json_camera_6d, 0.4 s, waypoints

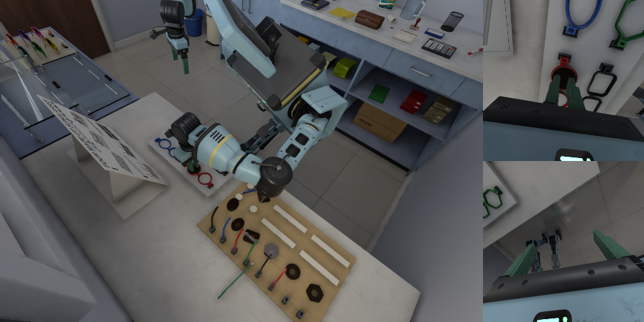R -264 -421 1037, -6 60 80, -52 -70 49, 110. L -183 19 911, -5 60 80, 67 -57 48, 15. Base. Camera 793, 6 -60 -80
{"right": {"position": [-0.264, -0.421, 1.037], "rotation": [-0.855, 0.382, -0.351, -0.515, -0.703, 0.490], "gripper": 0.110}, "left": {"position": [-0.183, 0.019, 0.911], "rotation": [-0.739, -0.560, 0.376, 0.672, -0.568, 0.475], "gripper": 0.015}, "base": [0.000, 0.000, 0.000]}

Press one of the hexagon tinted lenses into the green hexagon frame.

{"right": {"position": [-0.263, -0.422, 1.037], "rotation": [-0.855, 0.381, -0.352, -0.515, -0.703, 0.490], "gripper": 0.110}, "left": {"position": [-0.142, 0.022, 0.852], "rotation": [-0.825, -0.476, 0.304, 0.563, -0.639, 0.524], "gripper": 0.052}, "base": [0.000, 0.000, 0.000]}
